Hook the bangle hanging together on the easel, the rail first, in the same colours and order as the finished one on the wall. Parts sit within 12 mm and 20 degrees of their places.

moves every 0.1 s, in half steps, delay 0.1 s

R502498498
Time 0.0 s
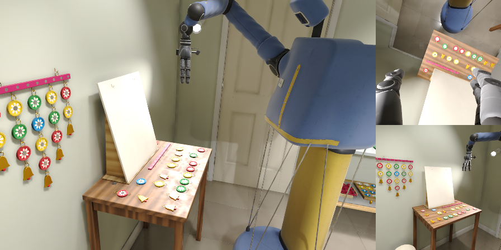C520 R497557609500600501508501400153t500408677i515590678m485590678e562449695

hold
hold
hold
R504496498
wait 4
Rt500501500i500499500m500499500
R502496496t500509500i500491500m500491500
R502494496t500512500i500488500m500488500
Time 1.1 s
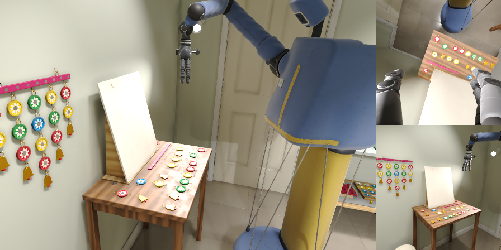C520 R497556609500600501508501400153t500408677i515590678m485590678e562449695

Rt500511499i500489499m500489499
R504496498t500508499i500490499m500490499
Rt500507500i500489500m500489500
Rt500506500i500488500m500488500
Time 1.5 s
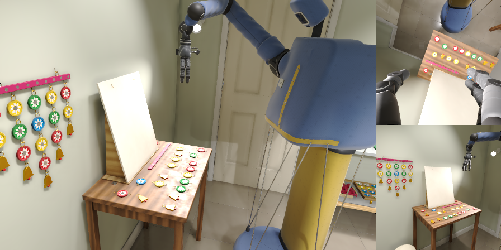C520 R497556608500600501508501400131t500422676i515575678m485575678e562448695

Rt500506500i500488500m500488500
Rt500507500i500488500m500488500
R504496496t500508500i500488500m500488500
Rt500508500i500488500m500488500
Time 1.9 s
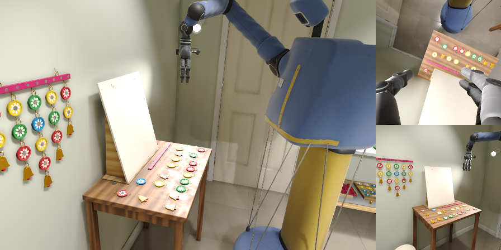C520 R497556609500600501508501400108t500430677i515561678m485561678e562448695

R504496496t500509500i500488498m500488498
R504496496t500509500i500488492m500488492
Rt500510500i500488487m500488487
Rt500510500i500489485m500489485
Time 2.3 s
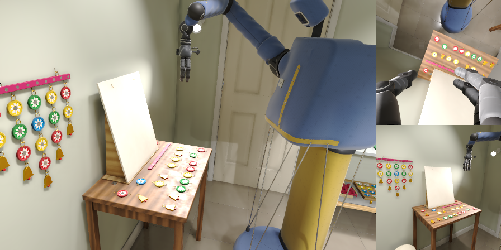C520 R497556608500600501508501400082t500441677i515545675m485545675e562448694

Rt500510498i500496493m500496493
Rt500512490i500497495m500497495
Rt500512486 B500501500
Rt500510488i500500499m500500499 B499506500
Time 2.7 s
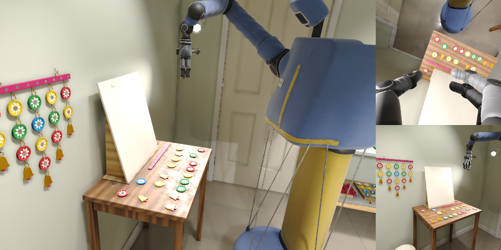C520 R497556608500600501508501400058t500454674i515535662m485535662e562448694

Rt500507499i500496498m500496498 B498516500
Rt500497503i500500499m500500499 B498527499
Rt500500498 B497537499
Rt500502496i500499500m500499500 B495546499
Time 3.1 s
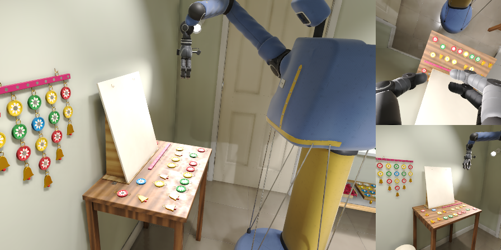C520 R498556603500600500508500400046t500464666i515532660m485532660e563448688

Rt500501495i500501500m500501500 B494553499
Rt500500496 B494559499
Rt500500497 B494564499
B494567499
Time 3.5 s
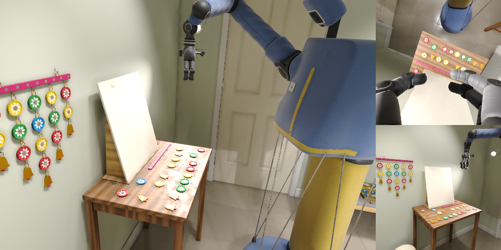C520 R502556580500600501508501400047t500464660i515533660m485533660e567448666

B493569499
B493567499
B494563499
B495559499
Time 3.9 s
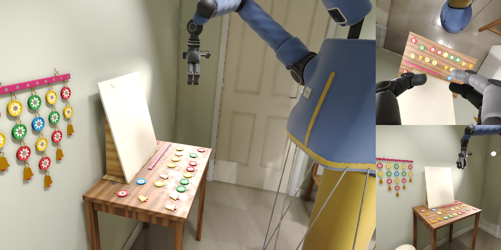C520 R507556552500600501507501400047t500465659i515534660m485534660e573448638

B495553499
B495545500
B496536500
B497526500
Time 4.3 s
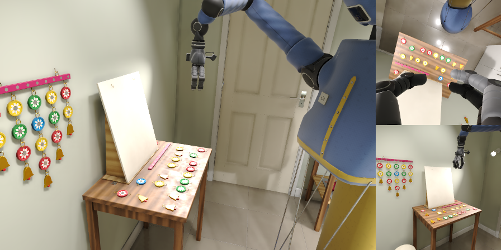C520 R511556530500600501507501400047t500465659i515534660m485534660e578449617

B499515500
hold
hold
hold
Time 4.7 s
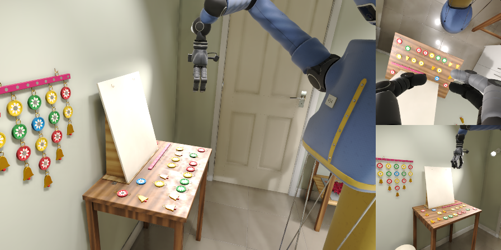C520 R513556523500600501507501400047t500465659i515534660m485534660e579449609

hold
hold
R504496494
hold
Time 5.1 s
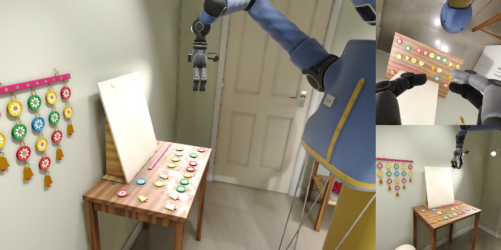C520 R513556523500600501507501400047t500465659i515534660m485534660e578448609

R502498504
R500498506500502500500
R500498508
R500498510498502500500e510502512
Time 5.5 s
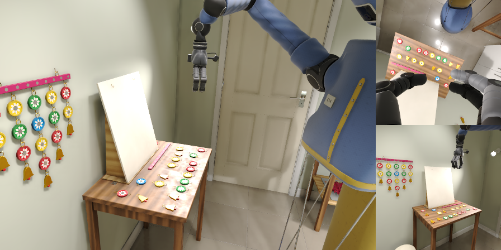C520 R512556524500600501506501400047t500465659i515534660m485534660e579449609

R500496512498504502500
R500496516
R500496518498504502500e514504514
R498498522498504500500e518502516
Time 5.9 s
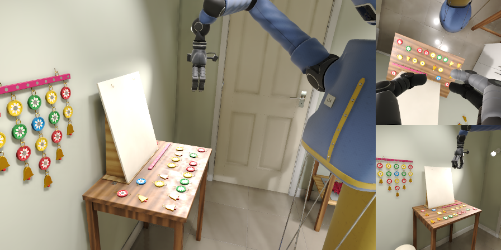C520 R512556527499600500504500400047t500465659i515534660m485534660e581449612

R498498524498504500500e518504518
R496498526498506502500e520506520
R497498530498506502500e524504524
R499498534496506502500e526506524
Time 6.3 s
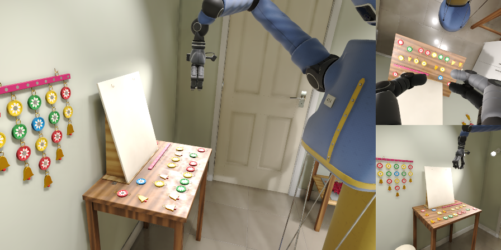C520 R511556533498600498501498400047t500465659i515534660m485534660e586448615

R499498534496508502500e528506525
R501500536496508502500e528508525
R501502540496508502500e531508527
R499502542496508502500e533510529
